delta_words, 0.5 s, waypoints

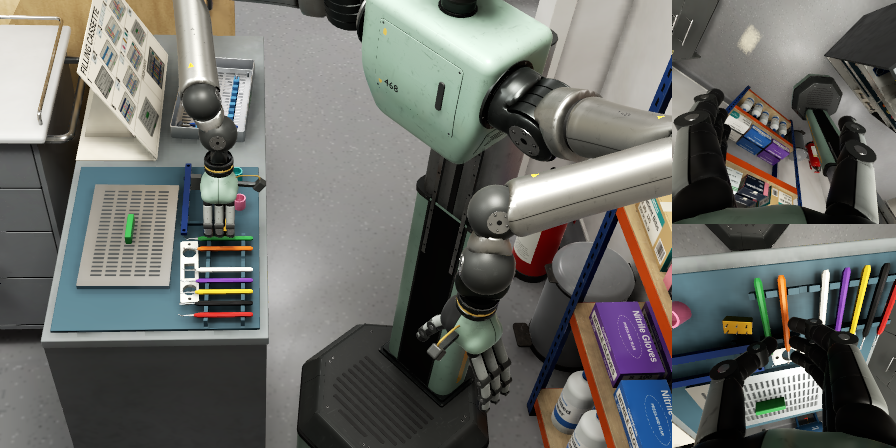R -158 1403 1291, 0 99 -17, 5 -17 -98, 13, tips 0 -17 145, 23 14 146, 0 14 146, -23 14 146. L 264 1136 780, 0 100 0, -68 0 74, 126, tips 0 76 145, 23 -74 147, 0 -74 147, -23 -74 147. Base. Camera 1487, 5 73 68, 100 -6 0

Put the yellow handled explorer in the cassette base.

R right 20 down 16 near 132 tipaway 3 ccw 1 close 1t500501500i500501500m500501500r500500500 L right 1 near 1 tipaway 0 B500500500
